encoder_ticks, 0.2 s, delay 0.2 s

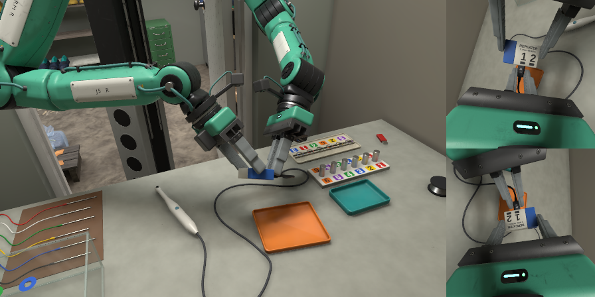R joints -32 24 6 128 10 -55 141, 398 -371 145, 66 -7 -75, 58 -58 57, 69. L joints 41 -10 -79 63 72 -41 -94, 439 -340 125, -12 -77 -63, -59 57 -58, 15. Torso joints 851. Camera 530 -836 507, -31 78 -55, 94 33 -6
1682,2317,2111,3502,2159,1425,3653,69,2511,1936,1153,2761,2865,1581,983,15,851

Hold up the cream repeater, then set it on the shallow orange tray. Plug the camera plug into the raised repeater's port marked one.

1683,2318,2111,3501,2162,1424,3650,59,2511,1936,1154,2760,2866,1580,981,0,850
